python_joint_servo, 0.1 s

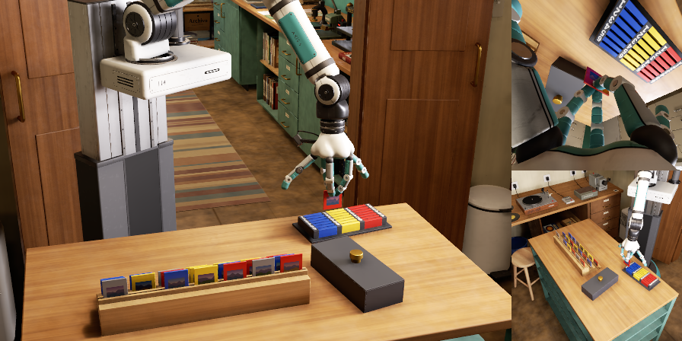R joints -11 50 93 -7 32 -31, 649 93 152, 10 -5 -99, 68 74 3, 148, tips 0 -119 127, 7 -2 145, 69 95 129, -5 8 147, -9 -4 146. Torso joints 860. Base. Camera 1633 -1193 858, -65 66 -38, 72 70 0
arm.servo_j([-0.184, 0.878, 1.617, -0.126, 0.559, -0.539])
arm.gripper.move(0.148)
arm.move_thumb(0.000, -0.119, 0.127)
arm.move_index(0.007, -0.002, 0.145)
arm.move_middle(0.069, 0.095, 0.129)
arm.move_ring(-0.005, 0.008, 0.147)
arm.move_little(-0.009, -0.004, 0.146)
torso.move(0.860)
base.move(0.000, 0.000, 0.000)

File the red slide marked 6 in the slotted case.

arm.servo_j([-0.280, 0.918, 1.542, -0.130, 0.589, -0.458])
arm.gripper.move(0.133)
arm.move_index(0.002, 0.000, 0.141)
arm.move_ring(-0.003, 0.002, 0.143)
arm.move_little(-0.003, 0.000, 0.143)
